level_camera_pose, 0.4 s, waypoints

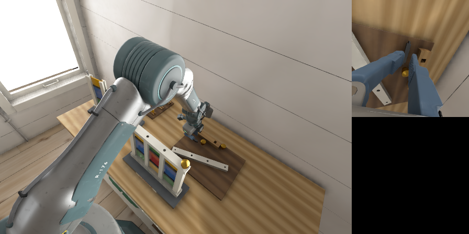R 175 702 541, 21 95 22, 64 -30 70, 16. Base. Camera 1500, 8 73 68, 99 -11 0
R544675385521595522564470570016 B500500500

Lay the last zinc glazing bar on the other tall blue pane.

R545675386525593526564464568016
